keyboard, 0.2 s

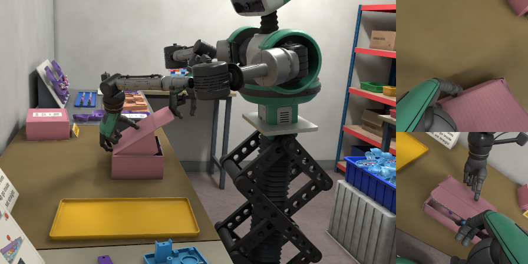R -22 303 1413, 25 97 -5, -96 24 -16, 24, tips 15 27 124, 24 66 126, 6 65 125, -10 40 66, -21 39 60. L -228 389 1385, 51 65 55, 75 -65 8, 96, tips 15 8 123, 24 -106 124, 6 -107 125, -10 -40 66, -21 -39 60. Base. Camera 495, 2 25 97, 100 -6 0

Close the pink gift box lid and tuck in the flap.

R> a2 f18 s1 k1 j3 middle 0 1 1 L> i1 l1 thumb 0 3 0
